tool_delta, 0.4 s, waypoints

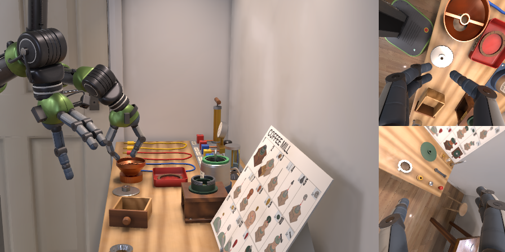R -215 296 991, 52 77 -37, 53 -63 -57, 126, tips 0 -75 146, 12 74 147, -12 74 147. L -190 428 1478, 0 100 0, 94 -1 34, 33, tips 0 24 143, 12 -27 145, -12 -26 145. Base. Camera 551, 0 22 97, 100 -1 0

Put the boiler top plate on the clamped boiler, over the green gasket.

R500500501 L500498545501500500513t500509502i500496501m500496501
